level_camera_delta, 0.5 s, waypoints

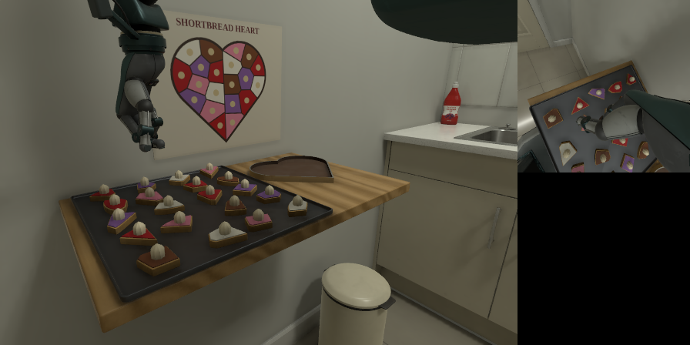R -149 92 442, 52 80 -30, -70 60 39, 0, tips 54 36 119, 20 43 118, 5 40 64. Base. Camera 234, 0 30 96, 100 1 0

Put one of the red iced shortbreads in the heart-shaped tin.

R478551486500493500500t502501500i500500500m500500500 B500500500
